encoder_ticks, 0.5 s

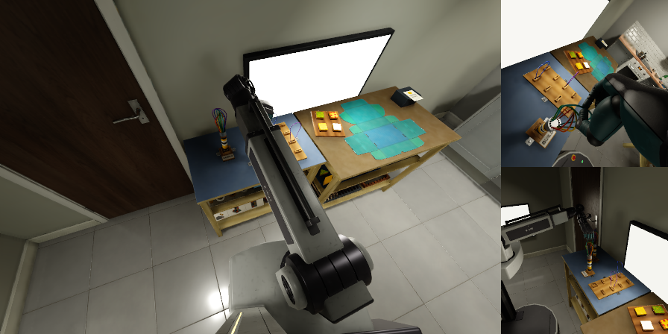R joints -17 99 85 -37 -94 79, 636 72 311, -2 0 -100, 40 -92 -1, 0, tips 18 39 104, 20 52 103, 7 34 78, -8 29 71, -17 31 63. Torso joints 705. Base. Camera 24 166 892, 55 -4 -84, -8 -100 0
1850,3173,85,1632,975,2947,0,18,39,104,20,52,103,7,34,78,-8,29,71,-17,31,63,705,0,0,2048

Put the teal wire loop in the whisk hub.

1850,3165,84,1632,981,2954,0,17,40,103,20,50,101,7,34,79,-8,29,70,-17,31,65,705,0,0,2048
